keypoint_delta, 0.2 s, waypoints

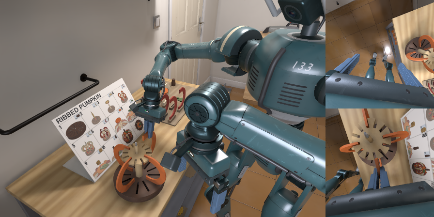R -62 543 651, -11 97 -19, -86 0 51, 6. L 72 393 298, 0 100 0, -49 0 87, 110. Base. Camera 719, 0 54 84, 100 1 0

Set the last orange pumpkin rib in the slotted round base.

R501509490495501504505501498 B500500500
